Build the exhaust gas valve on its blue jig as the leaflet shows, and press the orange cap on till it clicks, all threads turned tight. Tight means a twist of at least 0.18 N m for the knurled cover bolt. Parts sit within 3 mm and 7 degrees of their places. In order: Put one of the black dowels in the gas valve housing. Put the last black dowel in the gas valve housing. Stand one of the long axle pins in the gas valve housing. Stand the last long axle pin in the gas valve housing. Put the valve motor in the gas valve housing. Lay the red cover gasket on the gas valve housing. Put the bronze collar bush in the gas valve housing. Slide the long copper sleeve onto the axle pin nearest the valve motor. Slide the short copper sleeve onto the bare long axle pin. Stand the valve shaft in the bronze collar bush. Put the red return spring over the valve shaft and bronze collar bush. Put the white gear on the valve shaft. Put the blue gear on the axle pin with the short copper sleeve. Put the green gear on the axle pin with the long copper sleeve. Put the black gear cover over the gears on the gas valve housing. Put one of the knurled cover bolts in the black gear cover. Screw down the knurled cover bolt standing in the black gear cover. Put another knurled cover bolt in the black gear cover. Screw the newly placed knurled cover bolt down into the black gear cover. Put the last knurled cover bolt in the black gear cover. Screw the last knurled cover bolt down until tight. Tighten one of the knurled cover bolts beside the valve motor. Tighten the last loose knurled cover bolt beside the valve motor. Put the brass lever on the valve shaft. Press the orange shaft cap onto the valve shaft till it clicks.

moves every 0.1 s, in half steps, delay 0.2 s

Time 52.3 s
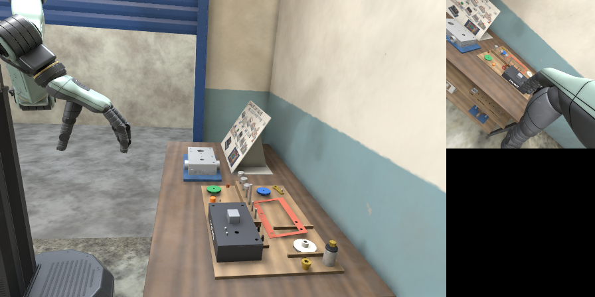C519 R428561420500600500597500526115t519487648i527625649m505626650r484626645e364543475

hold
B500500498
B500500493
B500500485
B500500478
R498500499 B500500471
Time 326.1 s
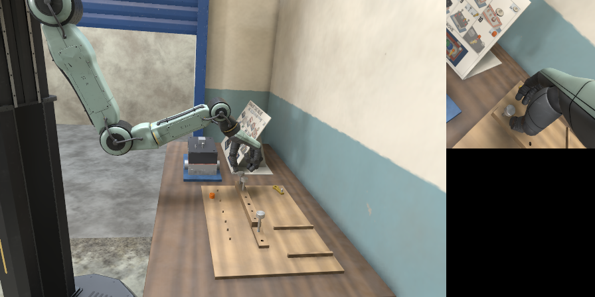C519 R528609514500600500593500537040t520527649i530586650m508586649r487548579e421577484

R497514510t500502500i500499500m500499500
R492526518
R492526514t500510498i500496499m500496499r500500498
R497518505t500501500i500498500m500498500r500500501
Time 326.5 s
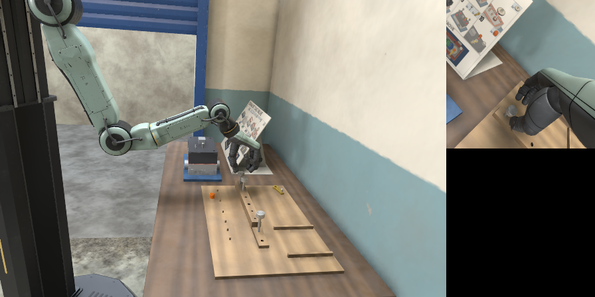C519 R527611516500600500593500537038t520528649i530585650m508585649r487548579e420577484

Rt500505499i500497500m500498500r500500499
Rt500496501i500501501m500500501r500500501
Ri500500501
Ri500501500
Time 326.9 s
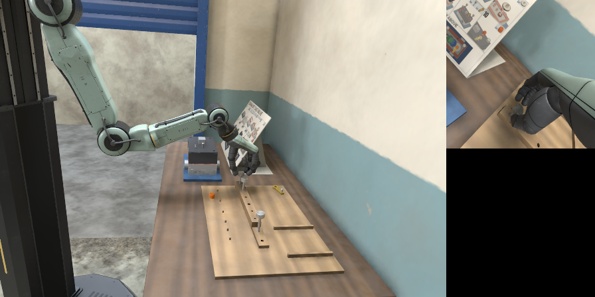C519 R527614517500600500593500537030t520533648i530582650m508582649r487548579e418577485

Rt500501500i500498500m500498500
Rt500505500i500494500m500495500
Rm500495500
Rt500504500i500494500m500495500
Rt500504500i500494500m500495500
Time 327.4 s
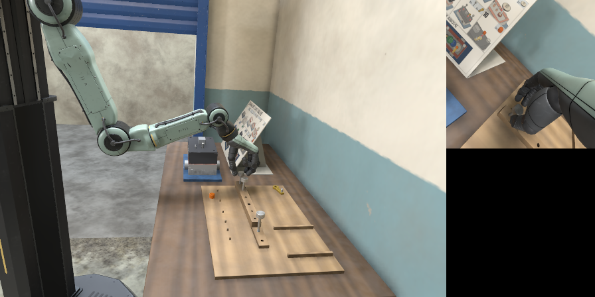C519 R527614517500600500593500537030t520532649i530580650m508580650r487548579e418578485

Rt499504500i500494500m500495500
Rt499504500i500493500m500495500
Rt500503499i500497499m500499499
Rt501510497i499496498m500497498r500500498
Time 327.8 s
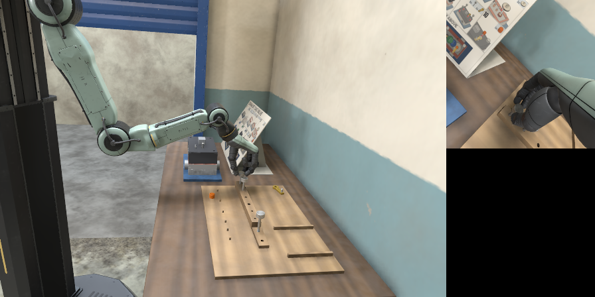C519 R527614517500600500593500537019t520536649i531573651m508574650r487548579e418578485

R500502500t502516495i499494497m500494497r500500496
R500498500t502517495i499492497m500493497
R500482500i499491497m499492497r500500496
R500464500r500500497
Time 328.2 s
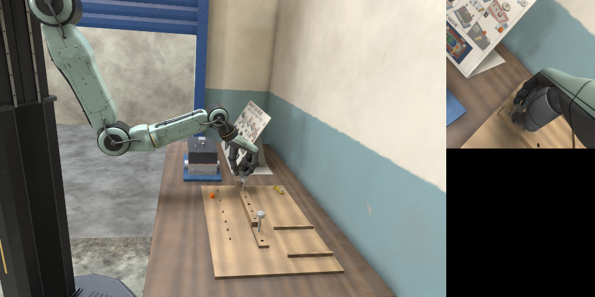C519 R527614517500600500593500537016t519537648i531572650m508573650r487548577e418578485

R500452500i498491497r500500497
R498444503500498500500m500493497r500501497
R489426516500490500500
R474412534499480502500r500501497
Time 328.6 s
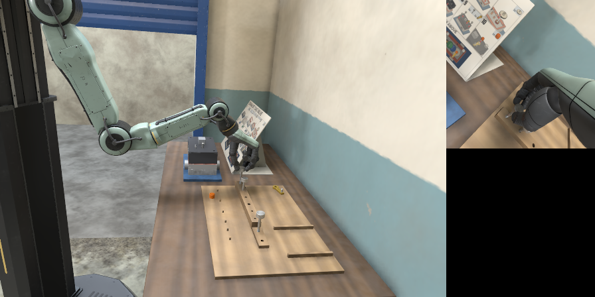C519 R527607517500600500593499537015t520538648i531572650m507573649r487548573e420577485

R454418557499466502500
R441430577500456500500r500501498
R432442588501450503500
R430452594501446503500r500502498
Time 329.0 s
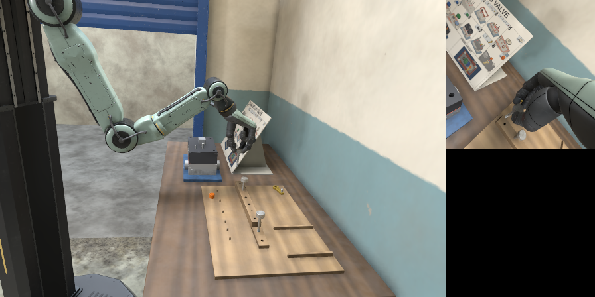C519 R521591524501600500587499550015t520538648i531572650m508573649r487550569e424575487

R429460595499444502500
R426466596501442503500
R425470598501442503500
R425474598502444501500
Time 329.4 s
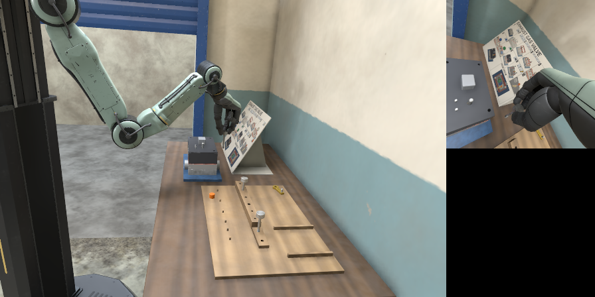C519 R506580544501600499561500579015t520538648i531572650m508573649r487552567e426573493

R424480600502442501500
R424484600501442503500
R424494600501442503500
R425506598501444503500
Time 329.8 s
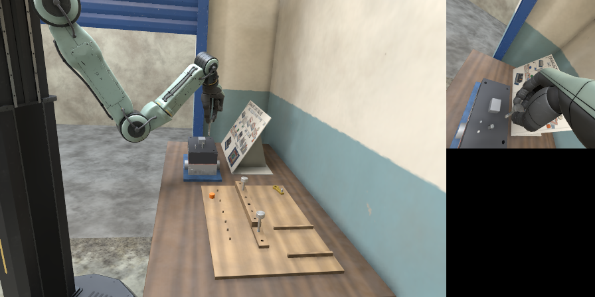C519 R490574565501600500522500597015t520538648i531572650m508573649r487552567e429570502

R434528585502450501500
R450546566502462501500
R470550538503478502500
R487544516503490502500
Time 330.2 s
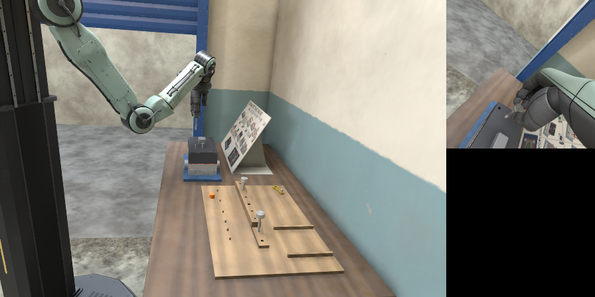C519 R475576586501600499481501598015t520538648i531572650m508573649r487552567e429566513

R498528503
Rt503516495
R500500500
hold
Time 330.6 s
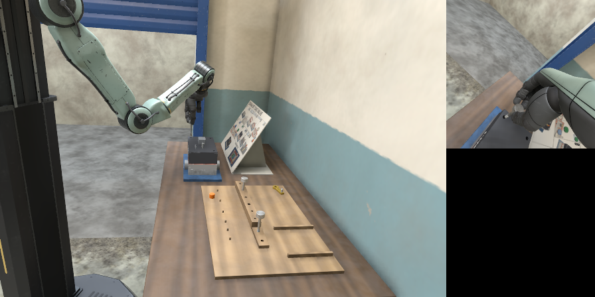C519 R471585591500600500471500596015t520538648i531572650m508573649r487552567e427567514

R498500499
R497506498
R497512498
R498512499
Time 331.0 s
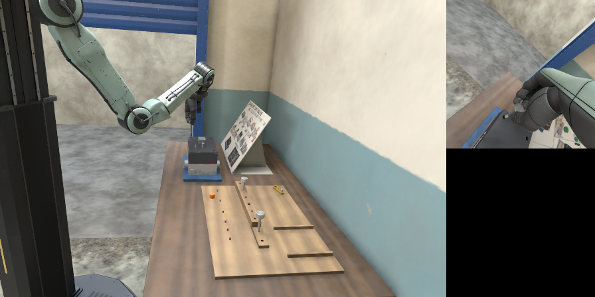C519 R471585591500600500471500596015t520538648i531572650m508572649r487552567e426567514

R498510499
hold
hold
hold
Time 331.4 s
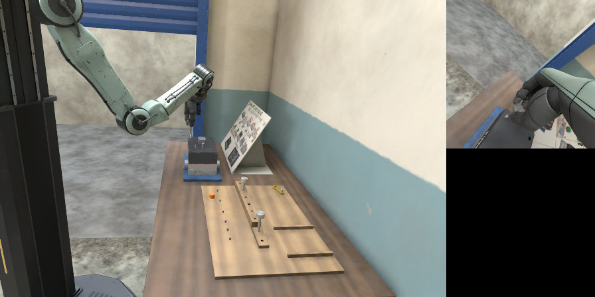C519 R470587591500600500471500596015t520538648i531572650m508572649r487552567e425568513

R502512501
R502526501
R500534500
R500534500
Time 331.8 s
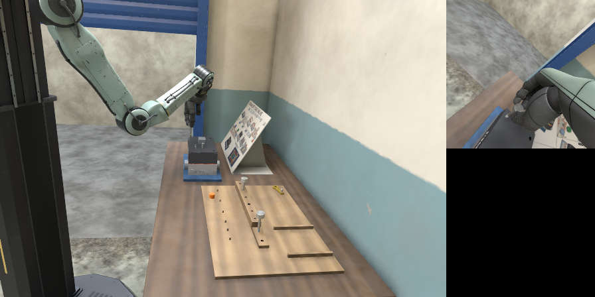C519 R470589591500600501471500596015t520538648i531572650m508572649r487552567e425569513

R498536499
R498532499
R500524500
R500516500
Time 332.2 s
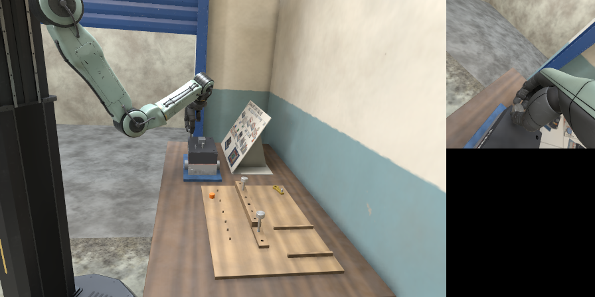C519 R470597591500600500471500596015t520538648i531572650m508572649r487552567e423570511

hold
hold
hold
R500500500500502500500
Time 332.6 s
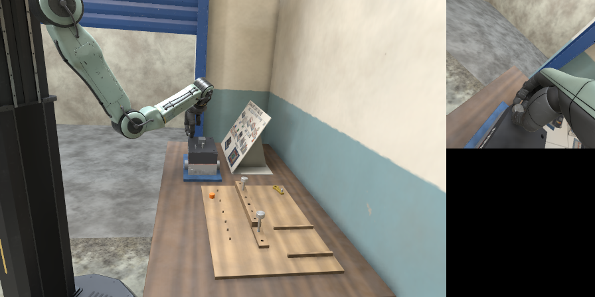C519 R470600591500600500471500596015t520537648i531571650m508572649r487552567e422571510

R500500500500510500500
R500500500498538499500
R499500502498566499500
R500500500500576500500
R500500500500574500500
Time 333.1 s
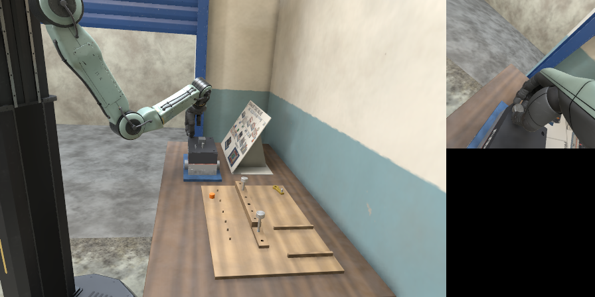C519 R470600591500600500484500599015t520537648i531571650m508572649r487552567e420572509

R500500500500574500500
R500500500501572498500
R500500500501570498500
R500500500498570499500
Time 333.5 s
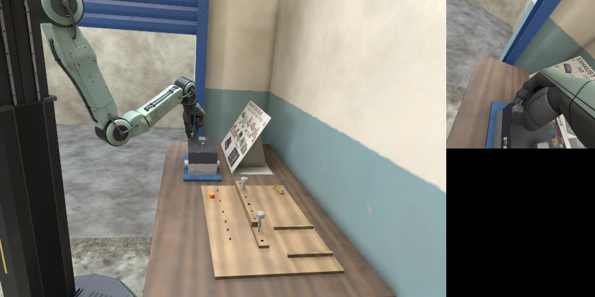C519 R470601591499600500540500592015t520538648i531571650m508572649r487552567e409577504

R500500500498570499500
R500500500498572499500
R500500500500572500500
R500500500500574500500
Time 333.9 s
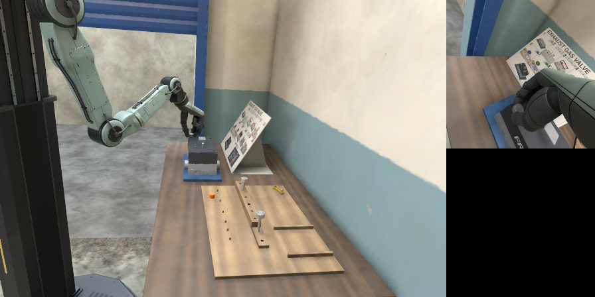C519 R470601591500600500581500558015t520538648i531571650m508572649r487552567e404578505

R500500500498576499500
R500500500497578501500
R500500500499584502500
R500498500500578500500t501516495i498490497m500494498
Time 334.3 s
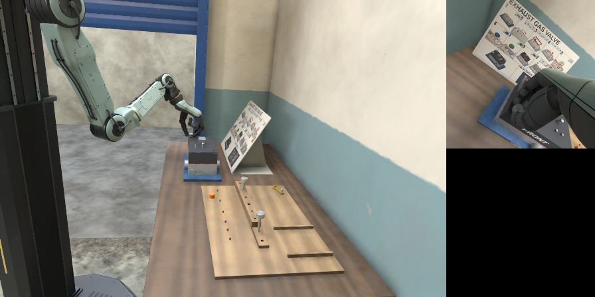C519 R470601591500600501600500506015t521538648i531571650m508572649r487552567e403575514

R500498500498546499500
hold
R498498499499502502500
hold
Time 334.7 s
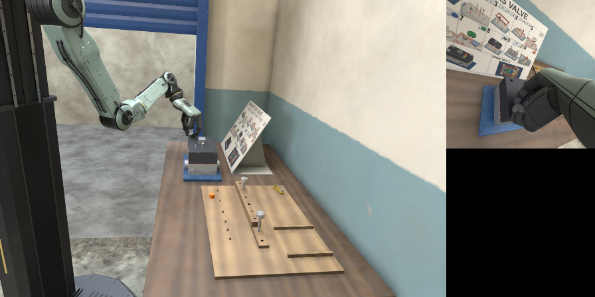C519 R471601591501600500589499455015t520538648i531571650m508572649r487552567e407569526

hold
Rt501512497i498493498m500496498
R498500499502496501500t500503499i499498499m500499499
R498500499502494501500t500499500i500501500m500501500
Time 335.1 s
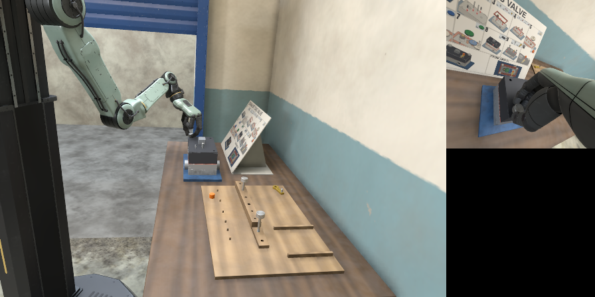C519 R470600591500600500589499454015t520538648i531571650m508573650r487552567e407568527

R498500499500486500500
R500500500500458500500t500499500m500501500
R500500500500428500500t500499500i500501500m500501500
R499500497500418500500t500497500i500503500m500503500
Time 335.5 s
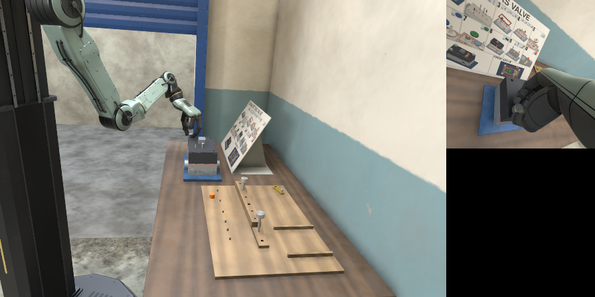C519 R470600591500600500593500464019t520536648i531573650m508574650r487552567e406569525

R499500497500420500500t500494500i500508499m500506500r500498504
R500500500502422501500t500496500i499508499r500498506
R502500501503424499500i500504500r500499506
R503500499503426499500t500501500r500499507
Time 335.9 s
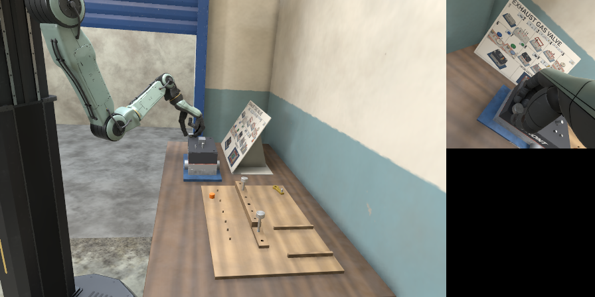C519 R470601591500600499597500522028t520532648i531578650m508579650r487551569e403576513

R501498498502428501500i500499500r500499506
R501498498502428501500r500499505
R500500500502428501500
R500500500502428501500
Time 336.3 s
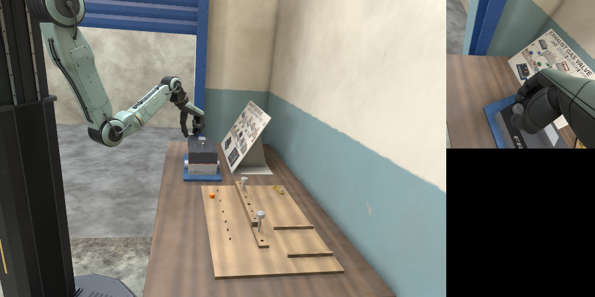C519 R470600591500600499571501571030t520532648i531581650m508581650r487549578e404578505

R502498501502428501500
R503500499502428501500
R503500499502426501500
R501500498499422502500
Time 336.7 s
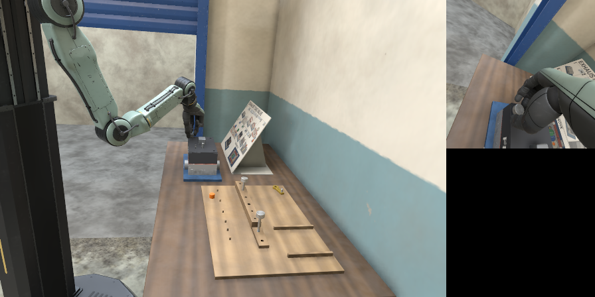C519 R470600591501600500523500597030t520532648i531580650m508581650r487549579e410577504

R500498500499420502500
R502498501499416502500
R503498499499418502500
R503498499501446503500
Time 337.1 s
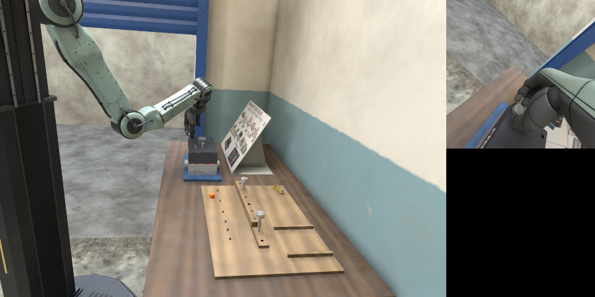C519 R470601591501600500464500593030t520532648i531580650m508581650r487549579e422571510

R500498500501480503500
hold
hold
Ri500499500m500499500
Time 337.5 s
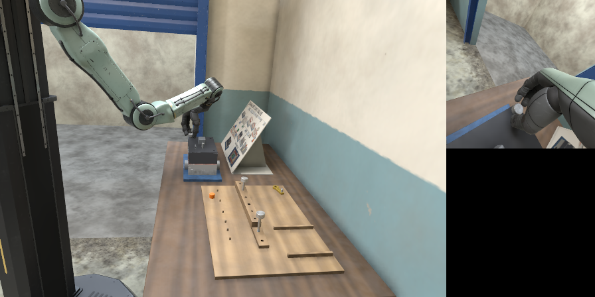C519 R470601591500600501436500577030t520532648i531580650m508581650r487549579e430564517

Rt500504500i500496500m500495500
R500500500498502499500
Rt500504500i500496500m500495500
Rt499500500i500496500m500495500
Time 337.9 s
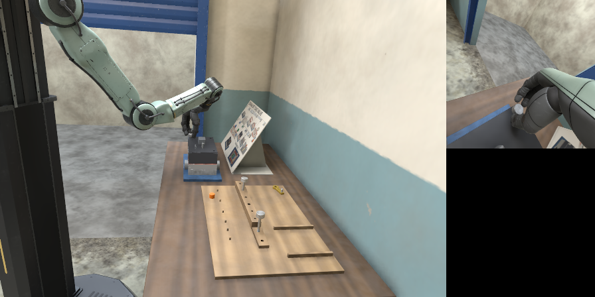C519 R470601591500600500437500577025t520534648i531578650m508578650r487549579e430564517

R500500500500502500500t500498500i500496500m500495500
R500500500500504500500i500495500m500495500
R500500500500510500500t500499500i500495500m501500500
R501500498500540500500i500498500
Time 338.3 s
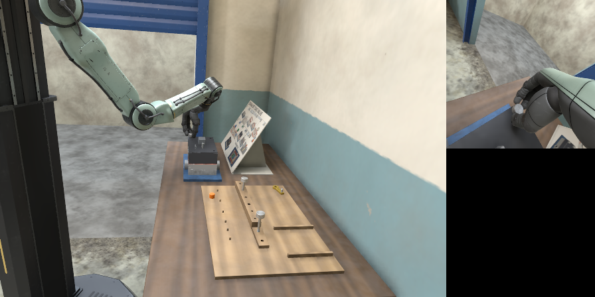C519 R470600591500600500438500578020t519534649i531573650m508573650r487549579e430564517

R501500498500572500500t500507499i499498499m500496498r500500499
R501500498500582500500t501513497i499496498m499493497r500500496
R501500498501582498500t502517495i498493497m499490496
R500500500501580498500t502515496r500500496
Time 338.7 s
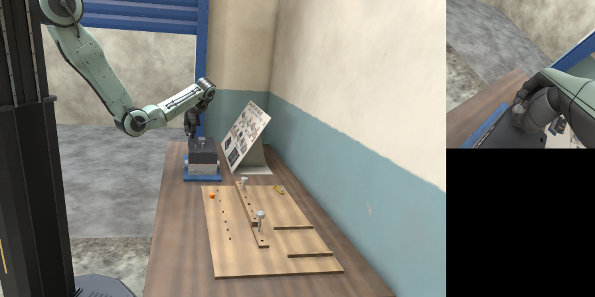C519 R470601591500600499471501596018t519535648i531571650m509573650r487549579e424569512

R500500500501576498500i499492497m499490496r500500497
R500498500501574498500r500500497
R498498499501572498500i499492498r500501497
R498500499501572498500r500501497
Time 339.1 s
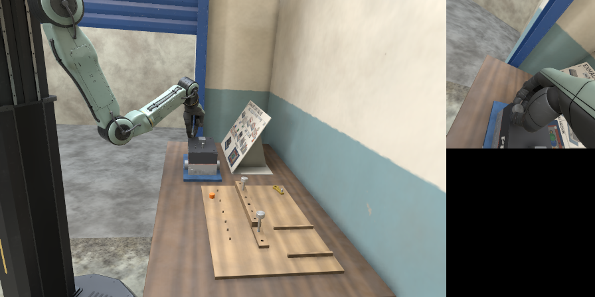C519 R470601591499600500530501596016t520537648i531571649m508572650r487549574e412576505

R498500499498572499500
R498500499498572499500t501514496r500501497
R500500500498572499500
R498500499498572499500
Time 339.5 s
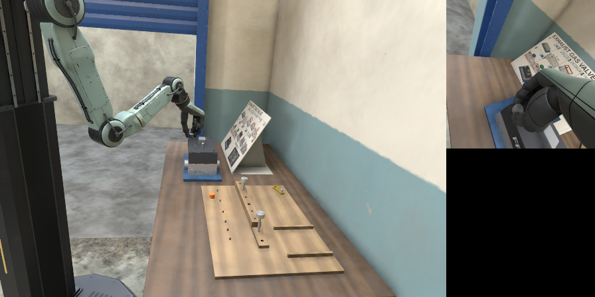C519 R470601591500600500575500566015t520537648i531571650m508572650r487550570e405578504

R498500499498574499500r500501499
R498500499498578499500
R498500499497582501500
R498500499497584501500
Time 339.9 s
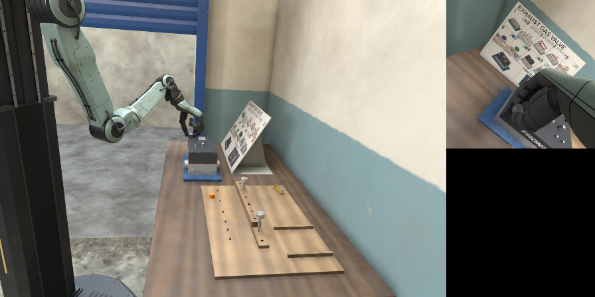C519 R471601591500600501599500516015t520537648i531571650m508572650r487551568e403576510

R498500499497580501500
R498498499498552499500
hold
R498498499499502502500
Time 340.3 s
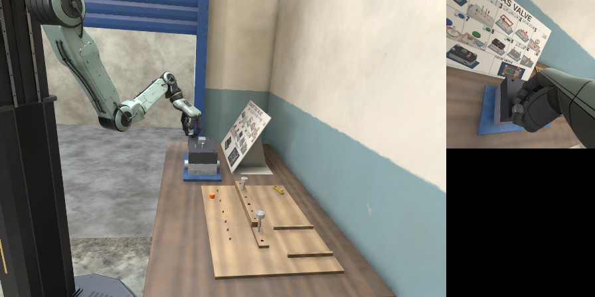C519 R471601591501600500590500457015t520537648i531571650m508571650r487552568e406570524

hold
Rt500511497i498494498m500493497
R498500499500498500500t500504499i499498499m500498499
R498500499500496500500t500499500i500501500m500501500
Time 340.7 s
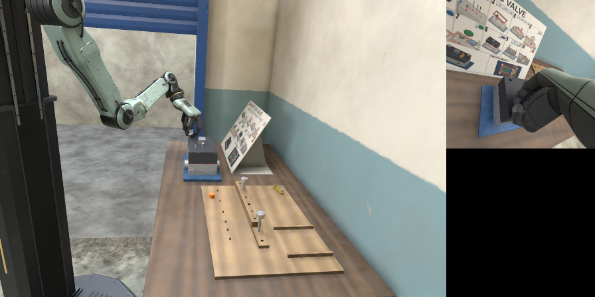C519 R471601591500600500589500454015t520537648i531571650m508571650r487552568e407568527

R498500499499494502500
R498500499499486502500t500499500m500501500
R500500500500456500500t500499500i500501500
R500500500502428501500t500497500i500503500m500503500
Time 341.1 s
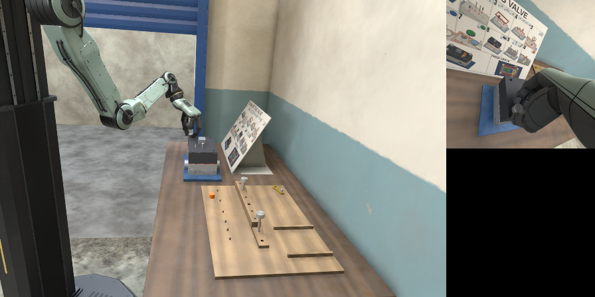C519 R470601591500600500590500457019t520535648i531573650m508573650r487552568e407569526

R498498499502418501500t500495500i500508499m500508499r500499503
R498498499501418498500m500509499r500498507
R500500500501422498500t500498500i499505500m500504500r500497508
R503500499502424501500t500501500r500499506
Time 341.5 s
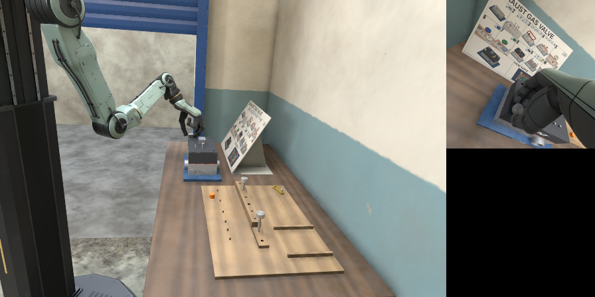C519 R470600591500600499600500508028t520531648i531578650m508579649r487551570e404574516

R503500499502426501500r500499505
R501500498503428499500i500499500
R500500500502428501500
R500498500502428501500r500500501
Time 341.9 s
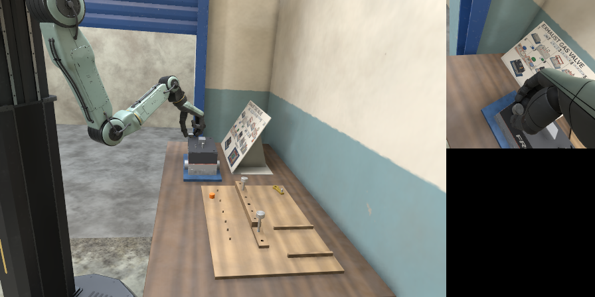C519 R470601591500600499580501561031t520531648i530581650m508581650r487548578e404578506

R502498501502428501500
R502498501502428501500
R503500499502428501500
R503498499501426503500
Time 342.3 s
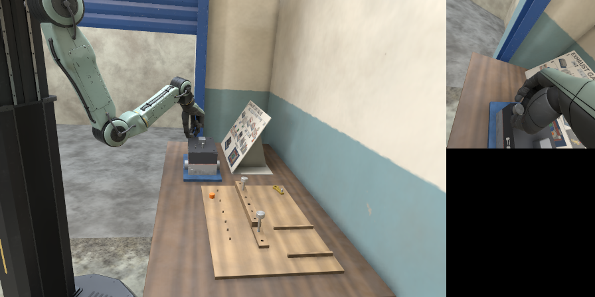C519 R470601591501600499537500593030t520532648i531580650m508581650r487548580e408577504

R500498500499422502500
R502498501499418502500
R502500501501416503500
R503498499501418503500
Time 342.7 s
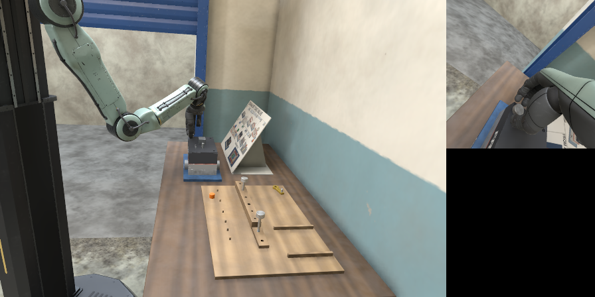C519 R470601591501600499480501598030t520532648i531580650m508581650r487548580e419573508

R501498498501444503500
R500496500
R500498500500496500500
hold
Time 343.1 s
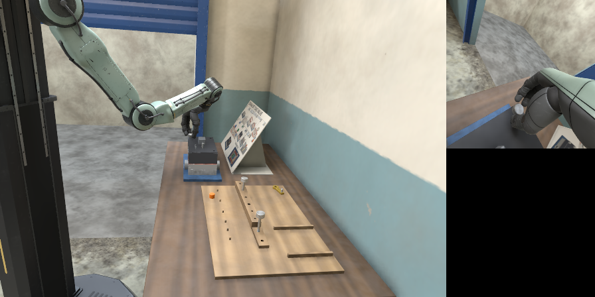C519 R470601591500600500436500577030t520532648i531580650m508581650r487548580e430564516

hold
R500500500500502500500m501499500
Rt500503500i500496500m501495500
R501500498t500504500m500495500
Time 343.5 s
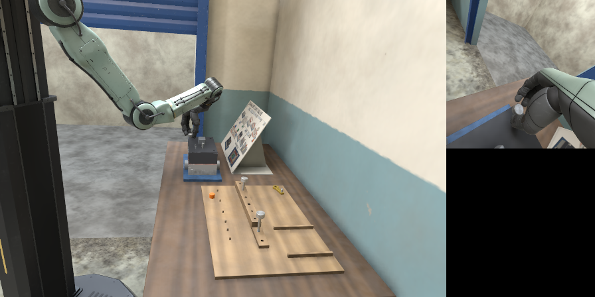C519 R470601591500600500436500577030t520532648i531580650m508581650r487548580e431564517

R501500498500502500500i500496500m500495500
Rt500503500i500496500m500495500
R500500500500502500500t500503500i500496500m500495500
R499500502500504500500t500498500i500495500m500498500
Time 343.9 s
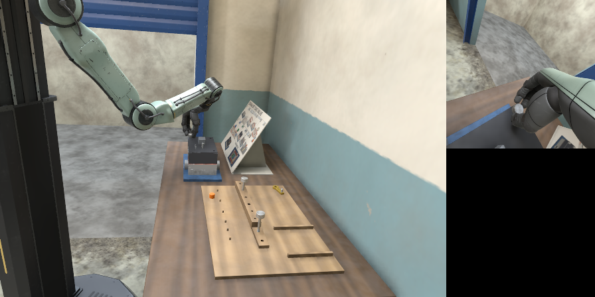C519 R470601591500600500437500578022t520535648i531576650m508575650r487548580e430564517

R500500500500510500500i500498500m500500499
R500500500500540500500t500506498i500499499m500497498r500500499
R501500498500572500500t501513497i499496498m499494497r500500496
R499500497500582500500t501514497i499495498m499493498
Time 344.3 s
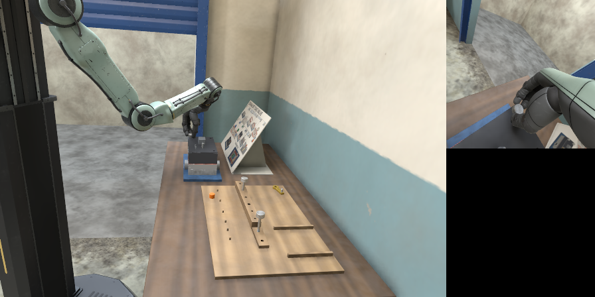C519 R470601591500600500444500583020t520534648i531573650m508573650r487548580e430565516

R498498499501582498500t502513497i499494498r500500496
R497498501501580498500t502514496i499492497m500492497r500500497
R499500502500578500500r500500497
R500500500500574500500i498493498m500492497r500501497
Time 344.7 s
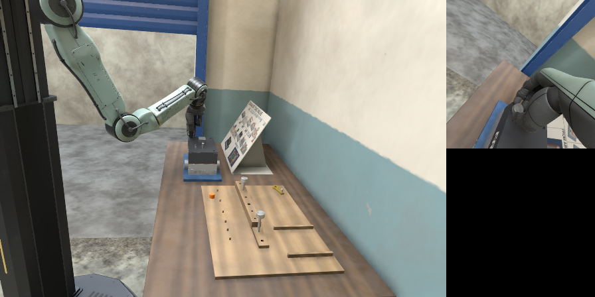C519 R471601591500600500501500600016t519537648i531573649m508572650r487548575e418573508

R498498499499572497500t503515496r500501497
R497498501499572497500
R499500502501572498500i499492498r500501497
R499500502500572500500
